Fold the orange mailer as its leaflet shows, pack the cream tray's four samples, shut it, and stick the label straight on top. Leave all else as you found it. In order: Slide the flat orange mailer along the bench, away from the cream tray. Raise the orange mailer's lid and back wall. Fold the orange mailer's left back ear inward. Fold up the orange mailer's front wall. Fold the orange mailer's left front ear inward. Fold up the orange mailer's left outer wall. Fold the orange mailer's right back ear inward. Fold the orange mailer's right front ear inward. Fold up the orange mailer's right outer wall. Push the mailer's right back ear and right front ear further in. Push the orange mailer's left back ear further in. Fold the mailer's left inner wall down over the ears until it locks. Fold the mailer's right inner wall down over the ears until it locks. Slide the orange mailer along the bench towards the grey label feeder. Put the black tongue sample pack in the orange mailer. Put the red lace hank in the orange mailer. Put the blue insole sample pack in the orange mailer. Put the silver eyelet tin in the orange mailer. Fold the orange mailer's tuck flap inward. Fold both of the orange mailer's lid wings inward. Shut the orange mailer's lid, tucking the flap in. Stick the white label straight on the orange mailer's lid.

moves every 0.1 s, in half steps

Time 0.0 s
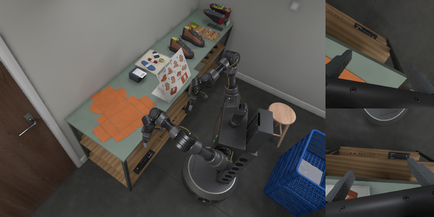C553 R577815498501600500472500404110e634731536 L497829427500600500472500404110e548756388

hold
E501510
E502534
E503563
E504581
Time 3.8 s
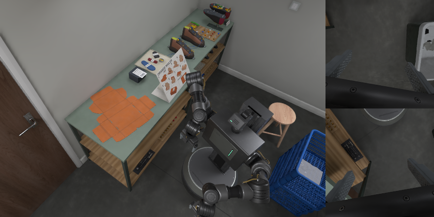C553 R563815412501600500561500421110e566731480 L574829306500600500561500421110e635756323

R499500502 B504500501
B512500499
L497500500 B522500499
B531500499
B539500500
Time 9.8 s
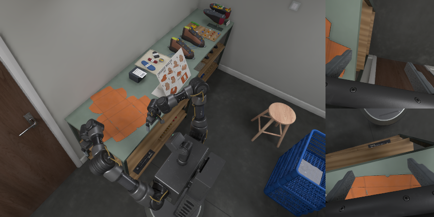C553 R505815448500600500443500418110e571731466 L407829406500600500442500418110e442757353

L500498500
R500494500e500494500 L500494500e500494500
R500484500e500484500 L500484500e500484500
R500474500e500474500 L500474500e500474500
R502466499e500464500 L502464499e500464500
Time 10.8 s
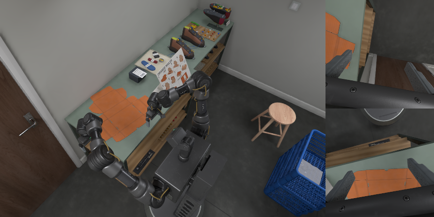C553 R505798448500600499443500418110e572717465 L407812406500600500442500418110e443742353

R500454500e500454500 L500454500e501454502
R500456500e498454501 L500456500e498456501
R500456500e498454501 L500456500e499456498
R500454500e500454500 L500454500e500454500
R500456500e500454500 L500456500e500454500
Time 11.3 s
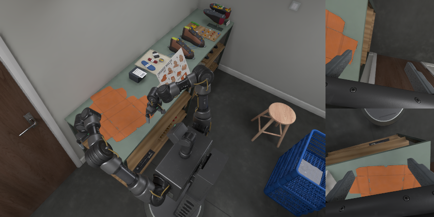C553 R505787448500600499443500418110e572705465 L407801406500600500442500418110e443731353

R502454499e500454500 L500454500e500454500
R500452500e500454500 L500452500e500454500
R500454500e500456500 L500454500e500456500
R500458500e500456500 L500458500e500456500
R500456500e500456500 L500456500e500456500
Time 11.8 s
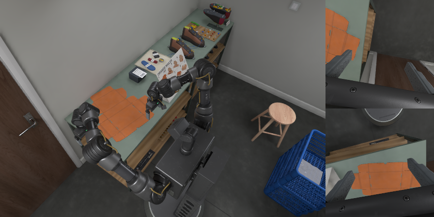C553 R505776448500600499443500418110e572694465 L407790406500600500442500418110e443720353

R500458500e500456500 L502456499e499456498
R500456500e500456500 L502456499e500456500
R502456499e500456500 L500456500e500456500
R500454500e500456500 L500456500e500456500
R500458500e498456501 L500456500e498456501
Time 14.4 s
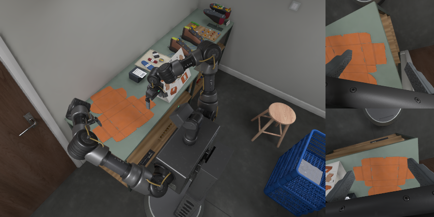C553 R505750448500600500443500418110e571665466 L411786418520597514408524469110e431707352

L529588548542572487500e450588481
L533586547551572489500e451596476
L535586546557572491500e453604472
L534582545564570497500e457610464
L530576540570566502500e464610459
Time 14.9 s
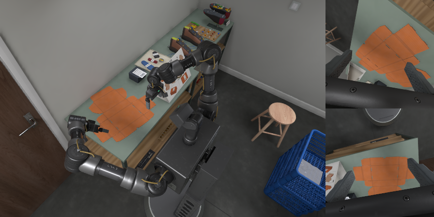C553 R505750448500600499443500418110e571666466 L419807430542583537412527540110e419730347

L527570535576560508500e473616455
L521562529580552512500e475618447
L512554524580542520500e485614444
L503548515580534527500e493612439
L493544505579526532500e500608437
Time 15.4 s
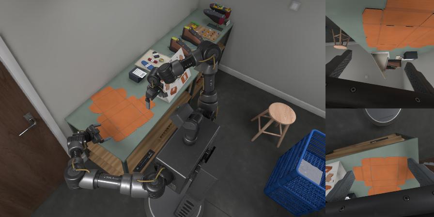C553 R505750448500600499443500418110e571666465 L423822436552556564437475573110e415758335

L484540494575518538500e508602431
L475536486572510543500e514592429
L469532477565502547500e518582429
L465532471557498550500e524574429
L463528465550494550500e526566436
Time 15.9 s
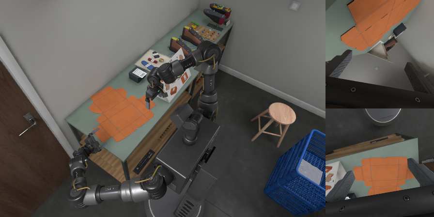C553 R505750448500600499443500418110e571666466 L416830431539532586463420546110e418780319

L460526460542490549500e526556440
L460524457536488548500e526546443
L463520458529488545500e525538448
L468518459523488540500e524532454
L471514462518488536500e521526461
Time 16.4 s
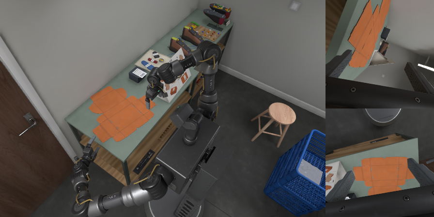C553 R505750448500600499443500418110e571666466 L406836421521519596495402520110e424791305

L476512466512490531500e517520466
L482508474509492523500
L487504482506494515500
L493504490504496509500
hold
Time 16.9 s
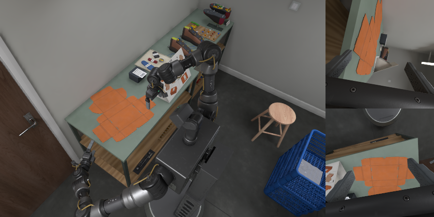C553 R505750448500600500443500418110e571666465 L403837415512516598510402514110e427794300

hold
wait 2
R500500500500508500460
R500500500500544500460e483518539
R500500500500584500460e470534568
R501500502500608500462
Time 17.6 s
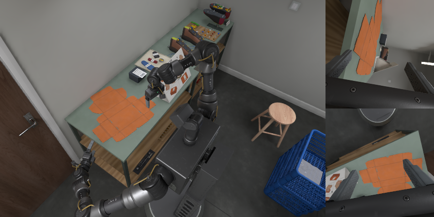C553 R505750447500600500423500437086e568669472 L403837415512515598510402514110e427794300

R501500504500614500500
R500498500500614500500
R502498496500614500500
R500500497500614500500
R501502502500614500500 L500500500
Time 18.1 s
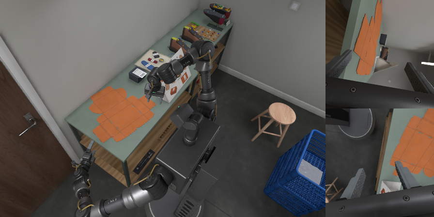C553 R505749447500600500404500528062e565672477 L403838415512515598510402514110e427794300

R500502503500614500500e494506509
R501500502500614500500
R502498499500614500500
R500498497500614500500
R500500500500614500500e495506506
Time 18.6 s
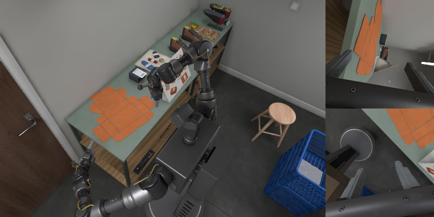C553 R505750448501600500471501596062e563674480 L403837415512515598510402514110e427794299

R500500500500614500500
R501500502500614500500
R500500500500614500500
R500500500500614500500e495504506
R500500500500614500500e503496498
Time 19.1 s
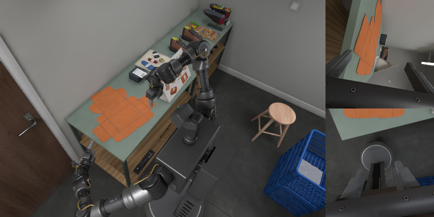C553 R505750448500600499563500578062e561676482 L403838415512516598510402514110e427794299

R500500500500614500500
R502500499500614500500
R500500500500614500500e495506506
R500500500500614500500
R500500500500616500500
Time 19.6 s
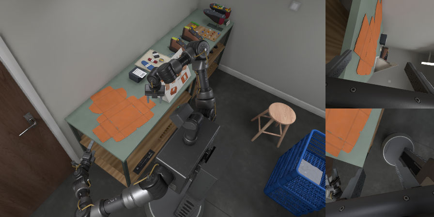C553 R505750448500600499600500501062e561677483 L403838415512516598510402514110e427794300

R500502500500608500500
R491514504498570501500
R479528508495530503500e484518516
R460548513492508506500e474528526
R448564517490504507500
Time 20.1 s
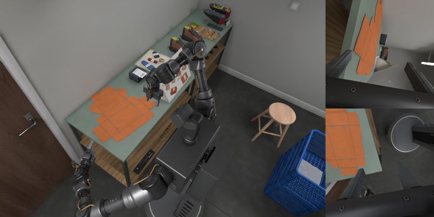C553 R502753449499600498582500443062e557681487 L403838415512515598510402514110e427794299

R436578520489504508500
R429586521488504511500
R426590523488504511500
R426590523488504511500
R426590523489506512500
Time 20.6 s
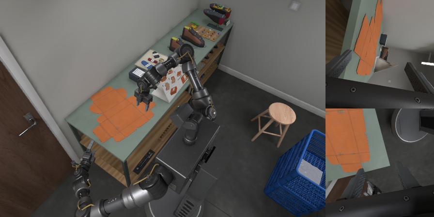C553 R486773454492599488580500440062e544697497 L403838415512516598510402514110e427794300

R426590523488506514500
R426590523488504514500
R427588525486504512500
R427588525488506511500
R426590523488506511500
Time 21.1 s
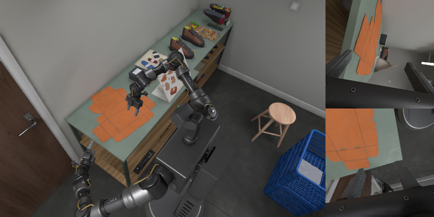C553 R466798460481596477577500436062e533717504 L403838415512516598510402514110e427794300

R423590522488506514500
R424590524488504514500
R427588525488504514500e468578500
R426588523489504512500
R426586523489506512500
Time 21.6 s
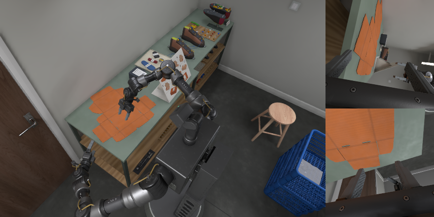C553 R449818465472591469574500433062e525737505 L403838416512516598510402514110e427794300

R425588521488506511500
R426588523486506512500
R430582522488504511500
R447562518492504510500
R462542512496502508500
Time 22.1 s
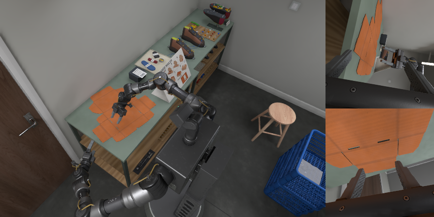C553 R431841471462584461571499429062e516757499 L403838416512516598510402514110e427794299

R476524507496502505500
R483516504498502504500
R488514504
R488514504500500503500
R492508503498500501500
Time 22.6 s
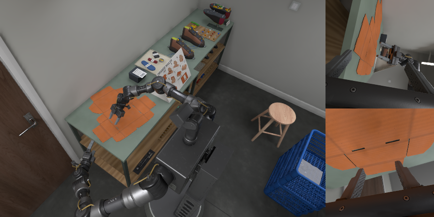C553 R426846472459582460570500429062e514763495 L403838415512516598510402514110e427794300

hold
R500498500
hold
hold
R501518502 L500500500500500500460
R504536502500502500500 L500500500500500500460
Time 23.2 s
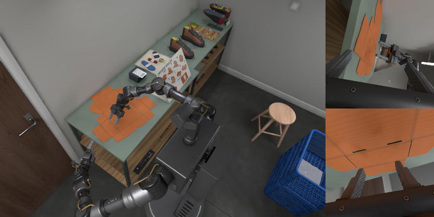C553 R426848472459582460570500429062e513764495 L403838415512515598510402514110e427794300

R506544501 L500500500500500500460
R504540502
R503532500 L500498500500500500460
R503528500 L500498500500500500460
R500522500 L500500500500500500460
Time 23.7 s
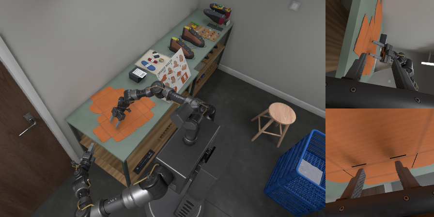C553 R427856473459582460570500428062e513771493 L403837415512516598510402514053e427794300

R500522500 L500500500500500500460
L500500500500500500462
R500504500
R500504500500500500484
hold
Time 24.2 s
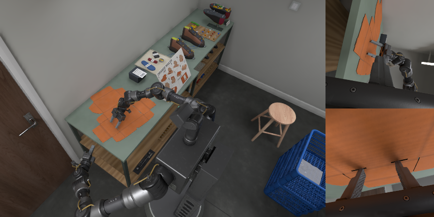C553 R427859473458582460570500428062e513773492 L403837415512515598510402514000e427794300

hold
hold
hold
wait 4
R500496500500500500516
R500492500
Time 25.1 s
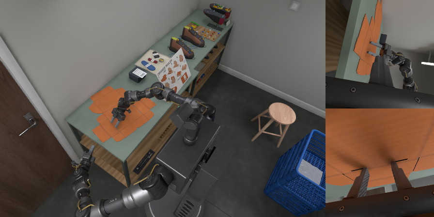C553 R427859473459582460570500428046e513773492 L403838415512515598510402514000e427794300

R497492500
R496496498
R496504498
R499512498
R500512500
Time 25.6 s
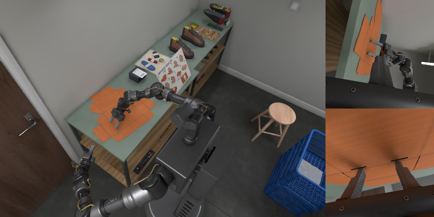C553 R426859472459582460570500428062e512773491 L403837415512515598510402514000e427794300

R501508502
hold
hold
hold
R501506502502500499484
hold
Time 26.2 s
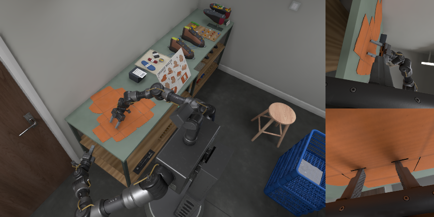C553 R426859472459582460570500428062e512773491 L403837415512515598510402514000e427794300

hold
hold
hold
L500500500
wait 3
R512506489e510492515 L499500498
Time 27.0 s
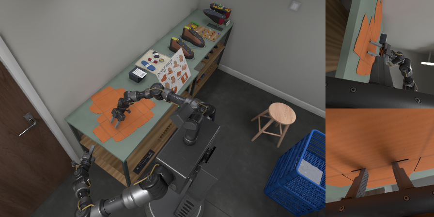C553 R426859472459582460570500428050e512773491 L403837415512515598510402514000e427794299

R528504478501498502500 L498500497
R554504455 L498500494
R576504437500494500500 L499498491
R587504426500494500500 L499498491
R591504424499492498500e543496541 L497500492
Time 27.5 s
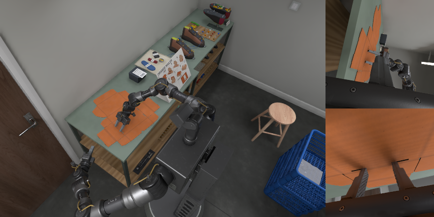C553 R439859462459582459572501430050e521771501 L402837414512515598510402514000e427794298

R589504425500494500500e539496534 L496502491
R589504425499492498500 L496502491
R587504422499492498500 L495504493
R578504416499492498500 L499506498
R540504408499492498500 L500510503
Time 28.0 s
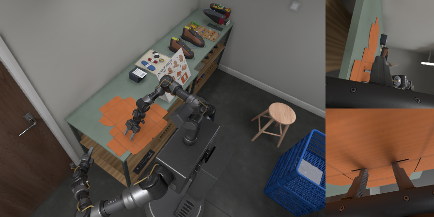C553 R459859444461582457575501434050e529771507 L401838412512516598510402514000e428794298

R499504398499492498500e450512457 L499512506
R466504392499490498500e428508436 L499512506
R453504391500490500500e427512427 L497512507
R494500502500502500500 L499498498
hold
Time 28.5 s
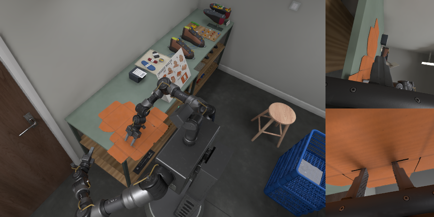C553 R460859434464582456577500437050e524772503 L402841414513515598510402514000e428795300

hold
hold
hold
R495498493
R492498481501498502500 L501498502
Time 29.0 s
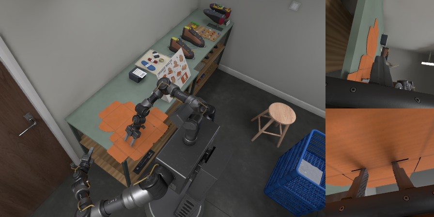C553 R459859434463582456577500436050e524772503 L401840413512516598510402514000e428795299

R486498466501496502500
R479498456500496500500
R477500453500496500500
R477500450500496500500 L499500498
R478498452
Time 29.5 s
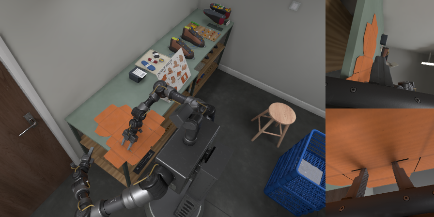C553 R454859423465582455579500439050e517774496 L401840413512516598510402514000e428795299

R480498451500496500500e466500463
R478500452e468500461
R479500453500496500500e467498460
R482500461e474500467
R489498471e483504475
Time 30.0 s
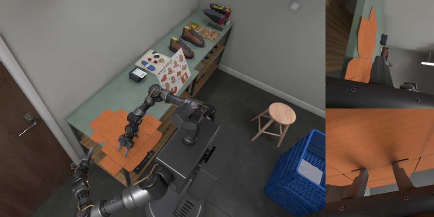C553 R449859412466582454580500440050e509774487 L401840413512516598510402514000e428795299

R494498485501498502500e491502487
hold
R500500500
hold
hold
R500500500500500500514 L501504502
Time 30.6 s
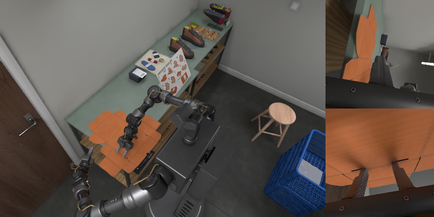C553 R448859410466582454581501441050e508774485 L401840413512516598510402514000e428795299

L502506506
L503508508
R501496502 L501508509
R509480509498504501500 L501510509
R517466517498512504504 L502510510
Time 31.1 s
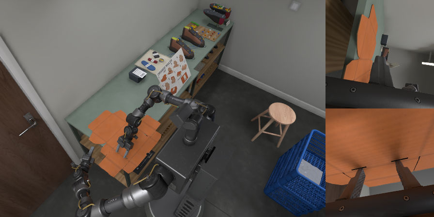C553 R449858410465582454580501441064e509774486 L401842415512515598510402514000e428796301

R533472533496522505500 L502512513
R547488543496532508500 L503512515
R553500551494536509500 L503512515
R556502551494538509500e565526554 L502514513
R554502552494538509500 L501512512
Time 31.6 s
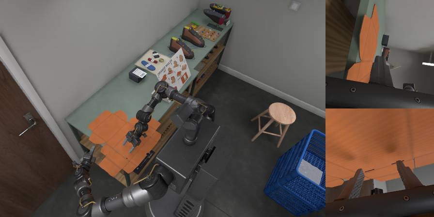C553 R459854421449577462562502422068e522777500 L402845418512516598510402514000e428798305

R555502550495538506500 L502512510
R554502552495538506500 L501512509
R554500552494536509500 L501510509
R555504554494536509500e584540536 L501508509
R556504551494536509500 L503506508
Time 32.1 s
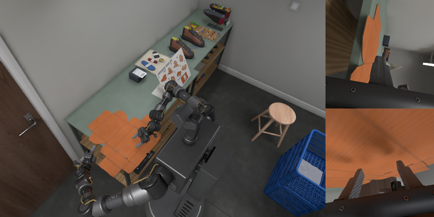C553 R473855434435572477534501406068e540786510 L402848420512516598510402514000e428800308

R544508542496530508500 L502504506
R535516532497522507500 L500504503
R517526517500512503500 L500504503
R507532507 L500504503
R498522501 L501502502500502500500
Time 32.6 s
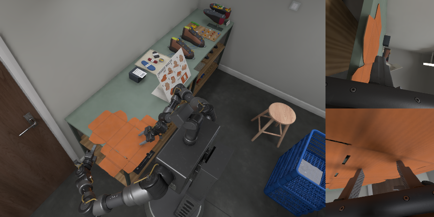C553 R480858440429569487518500402068e555796512 L402848422512516598510402514000e429801309

L500502500
R501516502
hold
hold
hold
hold
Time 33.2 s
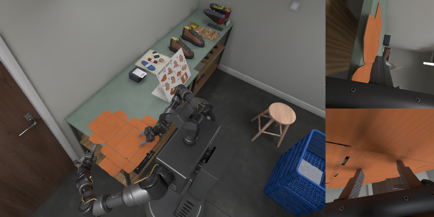C553 R480858440428568487517500402068e557797512 L403849422513515598510402514000e429801309

L497500502
hold
hold
L500502503
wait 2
R502516499506500505500
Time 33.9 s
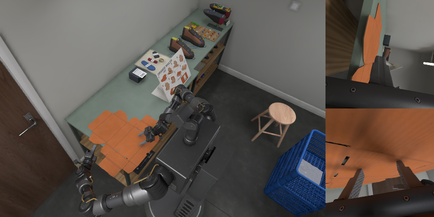C553 R480858440428568487517500402068e557797512 L402849422513515598510402514000e429801310

R500516497512500514500
R503516498517500517500 L500500500
R501518502518500519500
R501518502518500519500
R500520503518500519500e525558456 L500502503
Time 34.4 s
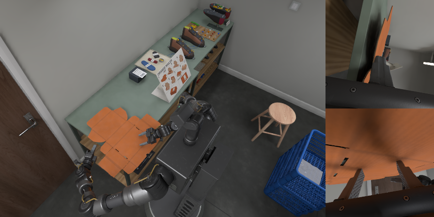C553 R481858440417555493516513402068e568813504 L403848422513515598510402514000e429801310

R497520502519500516500e517550459 L506502515500506497500
R495520503519502516500e514544461 L514500530502516496500
R496522505513502508500e508530473 L519500545503526493500
R495522506 L524502554503530493500
L526502558501532492500
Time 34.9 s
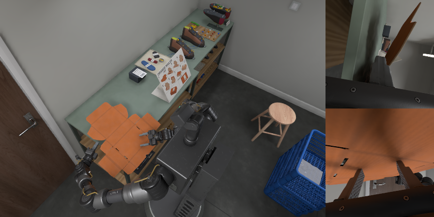C553 R481858440410544498514524404068e572821498 L407848429528513595509401511000e427801321

L526502558501532492500
L525500556501532492500
L527498552501532492500
R492522506496500483500 L526476530495526493500
R492522506489500474500 L528456502488520494500
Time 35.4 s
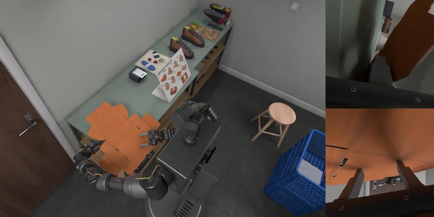C553 R481858439411546497514522404068e571820498 L414846441553509584504400508000e429800346

R492522506483500465500 L532442475480516489500
R494524502482500464500 L542440466474518487500
R496524505480500465500 L550444463470518489500
R502524506479500466500e432402546 L558452461467516491500
R504524509486502476500e449430528 L562466456465510493500
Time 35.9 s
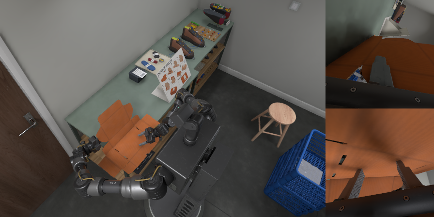C553 R480858440424565490517505402068e559802510 L425832433565521573498404529000e419784332

R505524507492500486500e474466511 L564478452464504494500
Re492490503 L567492456463500499500
R505526504 L569504459462498505500
L570518463460498509500
L566526468459496514500
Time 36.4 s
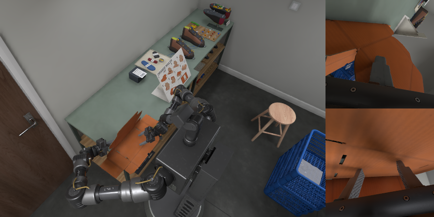C553 R480858440427567488518502402068e556798512 L439830422564538567497415552000e417775318

L559528466462496515500
L550524467469496515500
L532516475480498509500
L510506493494500502500
L482496513505500489500
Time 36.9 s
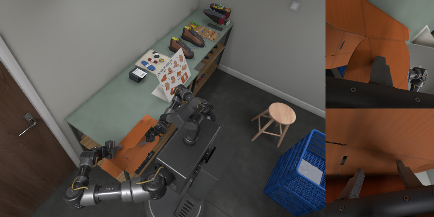C553 R480858440427567488517501402068e557797512 L451835415556560556504430571000e416770316

L459486529513498481500e501510509
L440478540520498473500
L430474547525498470500
L422482552525496470500
L417496559524494471500
